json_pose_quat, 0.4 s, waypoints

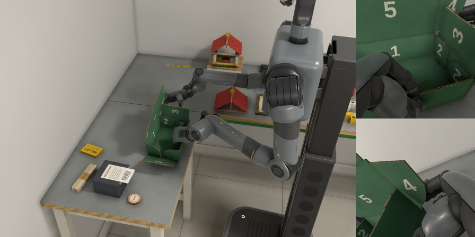R 555 -104 99, -7 94 -34, 100 7 0, 95, tips 17 -9 122, 28 98 126, 6 107 125, -18 107 121. L 451 2 46, 0 -58 -81, -100 -7 6, 0, tips 17 -40 123, 24 -53 124, 6 -54 124, -13 -55 120. Base. Camera 82 1265 1152, 24 -76 -61, -96 -30 -1
{"right": {"position": [0.555, -0.104, 0.099], "rotation": [0.420, -0.558, -0.600, -0.389], "gripper": 0.095, "thumb": [0.017, -0.009, 0.122], "index": [0.028, 0.098, 0.126], "middle": [0.006, 0.107, 0.125], "ring": [-0.018, 0.107, 0.121]}, "left": {"position": [0.451, 0.002, 0.046], "rotation": [0.227, 0.703, -0.642, 0.204], "gripper": 0.000, "thumb": [0.017, -0.040, 0.123], "index": [0.024, -0.053, 0.124], "middle": [0.006, -0.054, 0.124], "ring": [-0.013, -0.055, 0.120]}, "base": [0.000, 0.000, 0.000]}

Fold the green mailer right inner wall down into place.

{"right": {"position": [0.559, -0.082, 0.098], "rotation": [0.465, -0.525, -0.568, -0.430], "gripper": 0.093, "thumb": [0.018, -0.008, 0.122], "index": [0.028, 0.095, 0.126]}, "left": {"position": [0.450, 0.002, 0.040], "rotation": [0.228, 0.705, -0.641, 0.200], "thumb": [0.023, -0.069, 0.108], "index": [0.023, -0.040, 0.118], "middle": [0.006, -0.044, 0.119], "ring": [-0.013, -0.050, 0.118]}}
